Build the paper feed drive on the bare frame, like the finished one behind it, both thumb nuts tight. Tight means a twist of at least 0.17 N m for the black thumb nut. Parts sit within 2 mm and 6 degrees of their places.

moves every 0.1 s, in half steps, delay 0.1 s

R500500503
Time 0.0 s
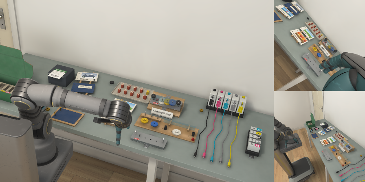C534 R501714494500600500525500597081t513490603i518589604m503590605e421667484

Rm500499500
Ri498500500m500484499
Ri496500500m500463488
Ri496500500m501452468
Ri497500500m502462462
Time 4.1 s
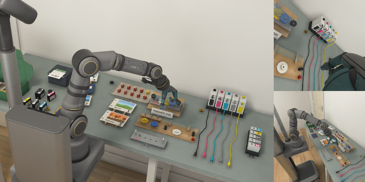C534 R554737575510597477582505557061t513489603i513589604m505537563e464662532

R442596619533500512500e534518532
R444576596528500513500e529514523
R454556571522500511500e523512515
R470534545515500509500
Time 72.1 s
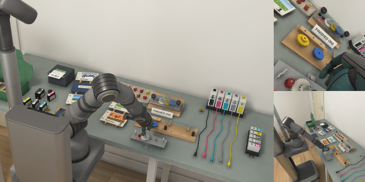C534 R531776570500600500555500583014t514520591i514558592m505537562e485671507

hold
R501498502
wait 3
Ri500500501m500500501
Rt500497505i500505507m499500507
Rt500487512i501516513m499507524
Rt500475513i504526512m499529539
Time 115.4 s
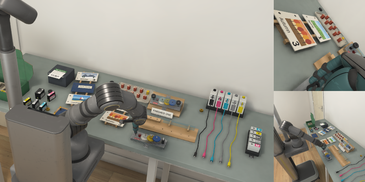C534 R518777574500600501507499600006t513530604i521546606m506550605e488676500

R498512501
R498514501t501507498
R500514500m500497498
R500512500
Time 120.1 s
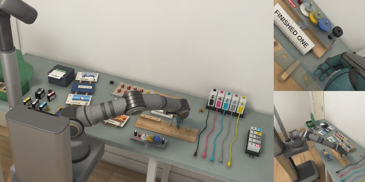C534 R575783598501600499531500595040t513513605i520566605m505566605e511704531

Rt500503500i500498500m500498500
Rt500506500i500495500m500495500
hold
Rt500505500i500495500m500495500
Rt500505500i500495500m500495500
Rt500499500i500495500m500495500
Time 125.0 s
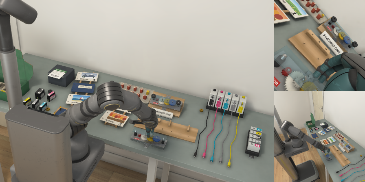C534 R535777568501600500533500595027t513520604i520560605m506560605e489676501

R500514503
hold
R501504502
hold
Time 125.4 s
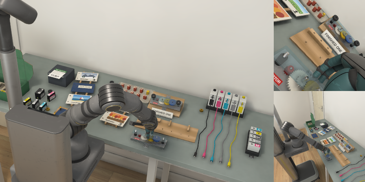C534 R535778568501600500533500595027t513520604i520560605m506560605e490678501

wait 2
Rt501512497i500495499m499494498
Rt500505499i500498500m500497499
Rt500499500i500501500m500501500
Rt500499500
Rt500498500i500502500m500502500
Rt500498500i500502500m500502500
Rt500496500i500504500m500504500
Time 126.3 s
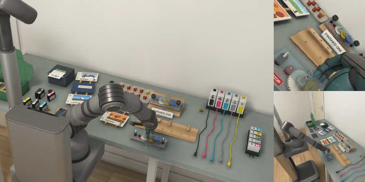C534 R535779568501600500533500595032t513518604i520562605m506562605e490678501

Rt500495500i500504500m500504500
hold
Rt500502500i499499500m500499500
R500486500i499499500m500499500
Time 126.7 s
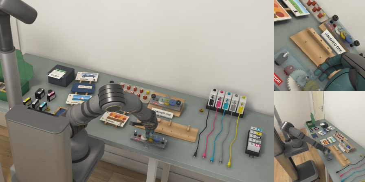C534 R535779568501600500533500595040t513513604i521566605m506566605e491678501

R498466501t501508499i499497500m500497499
R484448515500494500500t500502500i500498500m500497500
R464438535500486500500t500503500m500498500
R441446558500478500500t500498500i501500500m500501500
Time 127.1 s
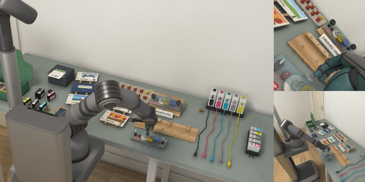C534 R532771570501600500529500596032t513518604i520563605m506562605e485673502

R423460573498472501500t500501500i500499500m499500500
R410478583500468503500t500498500m500499500
R403488586501466502500
R403496586500464500500
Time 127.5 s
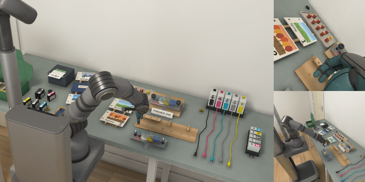C534 R519766582500600500514500599032t513518604i520562605m505562605e482670507

R401498585500464500500
R400502583500464500500
R399502582501466502500
R398502580501466502500
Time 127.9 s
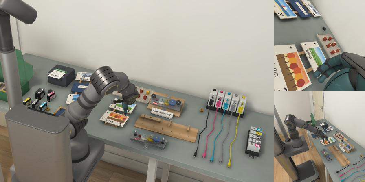C534 R501765597501600500492501600032t513517604i520562605m506562605e483669514

R396502579501466502500
R395502577500466500500
R395502577500464500500
R394502575500464500500
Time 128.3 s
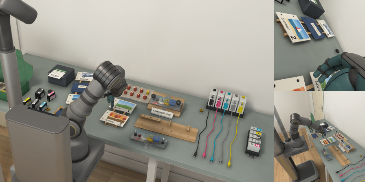C534 R483766611501600500471500596032t513517604i520562605m506562605e485670525

R393502574501466502500
R390502571501466502500
R389502569501466502500
R389502569500464500500
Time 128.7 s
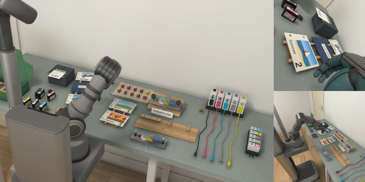C534 R461766626500600500448500586032t513517604i520562605m506562605e483673542

R388502568500464500500
R388502565500466500500
R387502563500466500500
R385502562501466502500
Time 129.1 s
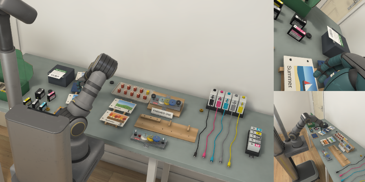C534 R440767638501600499431501572032t513517604i520562605m506562605e478679557

R384502560501466502500
R386504559501466502500
R384506557500466500500
R388512555500466500500
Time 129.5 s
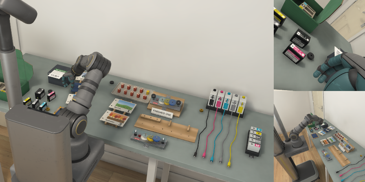C534 R419768649500600499417501556032t513517604i520562605m506562605e470688571

R389516551501466502500
R402526544503470500500
R416536537503476500500
R442544527500484500500
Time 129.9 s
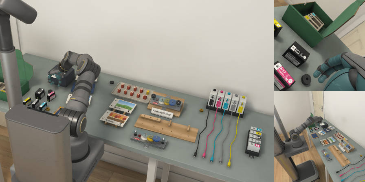C534 R401772657501600499408501539032t513517604i520562605m506562605e457703582

R467546516
R487536506501496502500
hold
hold
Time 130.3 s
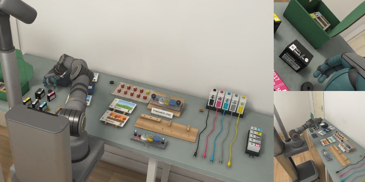C534 R396779659500600499406501535032t513517604i520562605m506562605e452710584

R503498500
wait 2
R498508504t500502500
R493524508t500500501
R492534509t500502500
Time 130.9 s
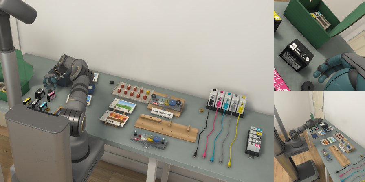C534 R396779659500600500406500535032t513517604i520562605m506562605e452711584

R495534507t500507499i500497500m500497500
R500524503t500501500i500498500m500499500
Rt500504499m500498500
Rt500497500m500500501
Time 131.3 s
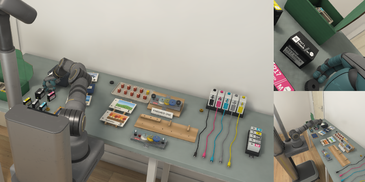C534 R395786661500600499406500535026t513521604i520560605m506560605e450716585

hold
hold
hold
hold
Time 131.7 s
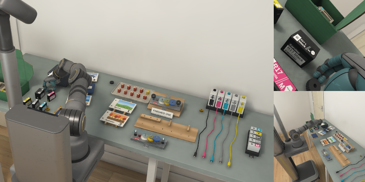C534 R395786661500600499406500535029t513519604i520560605m506560606e450716585

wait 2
Rt500503500i500497500m500495499
Ri500496500m500494499
Rt500504500i500496500
Ri500496500m500495500
Rt500503500i500496500m500496500
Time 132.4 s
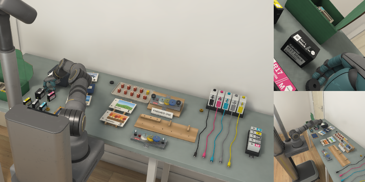C534 R395786661500600499406500535021t513522604i520556605m506554605e450716585

Rt500498500i500496500m500495500
Rt500499500i500499500m500499500
Rt500505499i500499499m500498499
Rt501513497i499497498m499497498
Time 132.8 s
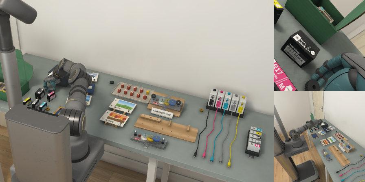C534 R395786661500600499406500535020t513520604i520554605m506552605e450716585

Rt501515496i499495498m499495497
Rt501513497
Ri499493499
hold
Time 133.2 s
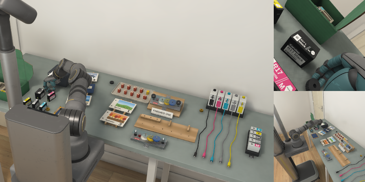C534 R395786660500600499406500535017t513524604i520554605m505552604e450716585

hold
hold
R504476499
R507452497
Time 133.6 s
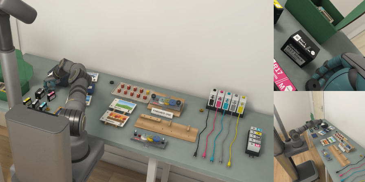C534 R395786660500600499406500535017t513523604i520554605m505552604e450716585

R520424489500502500500
R538412480500504500500
R565414466500508500500
R590428453500510500500
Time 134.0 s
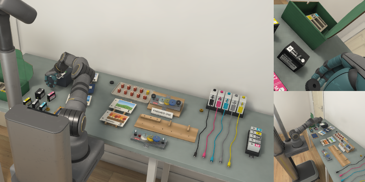C534 R401771658500600500407500537017t513523604i520554605m505552604e457703582

R609452440500510500500
R615470435500512500500
R618486433500512500500
R620494432497512500500
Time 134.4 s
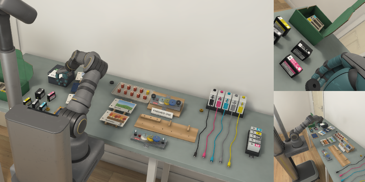C534 R420764647500600501410500544017t513523604i520554605m505552604e472689570

R620500432497512500500
R620502432497512500500
R620502432500512500500
R618502430498512501500
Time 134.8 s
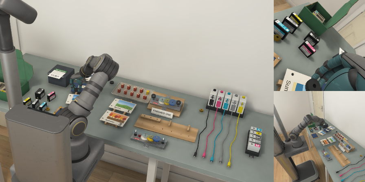C534 R439764636500600500413500550017t513523604i520554605m505552604e481683560

R618502430498512501500
R617502431498512501500
R616502430499512498500t500511497m500496499
R616502430499512498500
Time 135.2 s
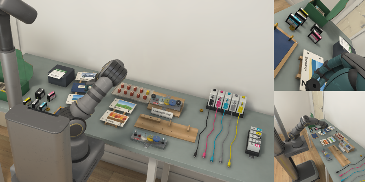C534 R460765624500600500417500556017t513523604i520554605m505552604e490680546

R616502430499512498500
R614502428500512500500
R614502428500512500500
R614500428500512500500
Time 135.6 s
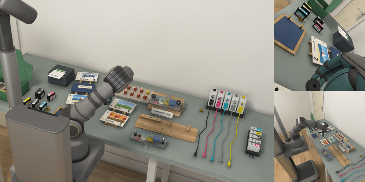C534 R481765611500600500422500563017t512524604i520554605m505552605e494678532

R613502427498512501500
R613502427497514500500
R612502425497514500500
R613502424499512498500
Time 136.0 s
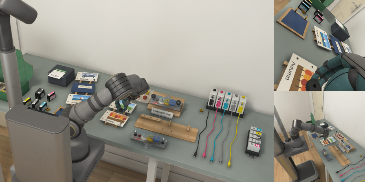C534 R501766598500600500427500569017t512524604i520554605m505552605e496679521

R613502424500512500500
R613502424500512500500
R612502425500512500500
R609504425499512498500
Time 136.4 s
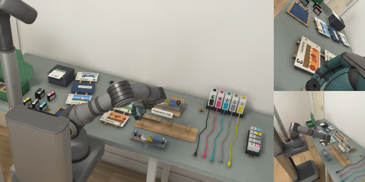C534 R524766582500600500434499575017t512524604i520554605m505552605e499683512

R608504423499512498500
R605506426499512498500
R595508433500512500500
R582512442498510501500
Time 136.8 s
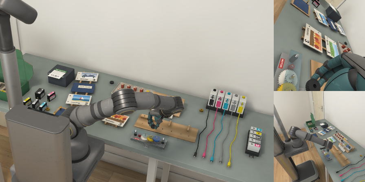C534 R541767570500600500439500579017t512524604i520554605m505552605e502687509

R560520457
R541526472499504498500
R520520486
R509510495
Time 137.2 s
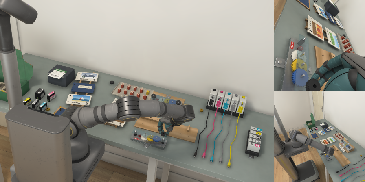C534 R552770563500600500442500581017t512524604i520554605m505552605e506694508

hold
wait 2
Rt502511497i499492497
hold
R497500503
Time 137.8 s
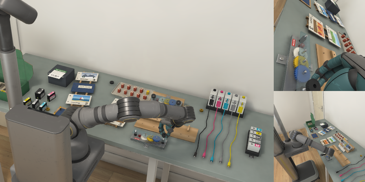C534 R552771562500600500442500581017t512523604i520553605m505552605e507695508

hold
Rt502509498i499494498m500497499
Rt502507498i499495498
hold
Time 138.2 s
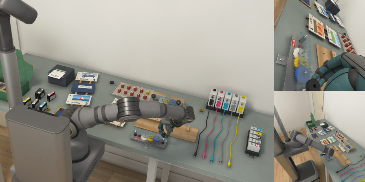C534 R552771562500600500442500581017t512523604i520554605m505552605e506695508

hold
R500502503m500498500
R500506503
R500510503
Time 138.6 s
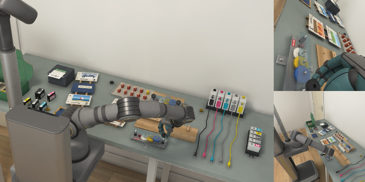C534 R552771563500600500442500581018t513523604i519554605m505552605e506695508

R500510500
R500510500
hold
R500504503
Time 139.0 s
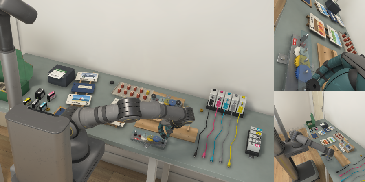C534 R552773562500600500442500581018t513523604i519554605m505552606e507696508

R500504503
hold
R500504500
hold
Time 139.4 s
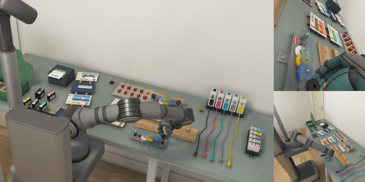C534 R552774563500600500442500581018t513523604i519554605m505552606e507696508

R500502500
R498502501i500495499m500497498
R498504501
hold
